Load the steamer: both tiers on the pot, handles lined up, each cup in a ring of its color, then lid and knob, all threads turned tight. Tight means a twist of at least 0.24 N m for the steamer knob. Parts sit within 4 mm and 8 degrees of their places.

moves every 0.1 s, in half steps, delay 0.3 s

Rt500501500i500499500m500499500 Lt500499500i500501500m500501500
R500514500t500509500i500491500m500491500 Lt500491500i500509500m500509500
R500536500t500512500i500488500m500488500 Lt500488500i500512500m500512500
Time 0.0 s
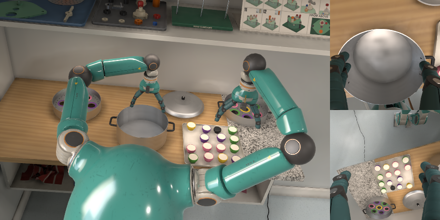C538 R585692490501600500402501522126t500425646i512574647m488574647e611661425 L503741564500600500598500479126t500575645i512426647m488426647e433694540

R500564500t500511499i500489499m500489499 Lt500489500i500511500m500511500
R499588502t500508499i500490499m500490499 Lt500492500i500511500m500511500
R499606502t500506500i500489500m500489500 Lt500494500i500511500m500511500
R499612502t500506500i500488500m500488500 Lt500494500i500511500m500511500
R499616502t500506500i500488500m500488500 Lt500494500i500511500m500511500
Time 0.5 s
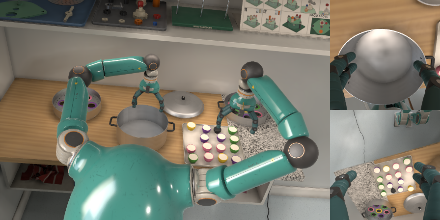C538 R585702490501600500402501522105t500438646i512560647m488560647e615665425 L503741564500600500598500479106t500562646i512439647m488439647e433694540

R497616501t500507500i500488500m500488500e549574523 Lt500493500i500511500m500511500
R497616501t500508500i500488500m500488500e542570523 Lt500492500i500511500m500511500
R499614502t500509500i500488500m500488500e514526507 Lt500492500i500511500m500511500
R500610500t500509500i500488500m500488500e496492499 Lt500491500i500512500m500512500
R498602499t500509500i500488500m500488500e489480505 Lt500491500i500512500m500512500
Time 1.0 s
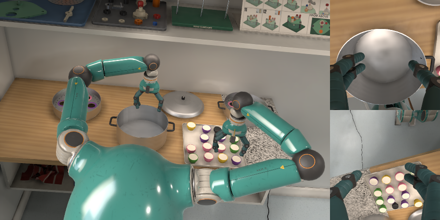C538 R585733490501600500402501522078t500448646i512543647m488543647e627680429 L503741564500600500598500479079t500553646i512456647m488456647e433694540

R498584499t500509500i500488500m500488500e491482513 Lt500491500i500512500m500512500
R500564500t500511500i500495500m500495500e490482515 Lt500489500i500511500m500511500
R501536503t500512500i500495500m500495500e491484511 Lt500488500i500506500m500506500
Rt500512500i500496500m500496500 Lt500487500i500504500m500504500
Rt500503500i500499500m500499500 Lt500497499i500502499m500502499
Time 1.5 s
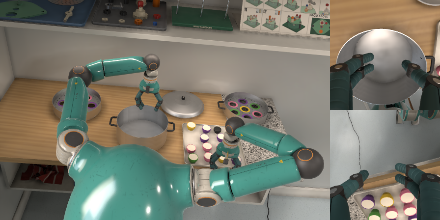C538 R585759489501600500402501522047t500461646i512525647m488525647e628681431 L503741564500600500598500479049t500539646i512473647m488473647e433694539

R500500500t500506498i500493498m500493498 Lt500493498i500507498m500507498
Rt500505500i500499500m500499500 Lt500494500i500501500m500501500
Rt500507498i500496499m500496499 Lt500492498i500504499m500504499 B501502503
Rt500514496i500490497m500490497 Lt500486495i500509497m500509497 B503509512
Rt500502500i500499500m500499500 Lt500500501i500498500m500498500 B505517524
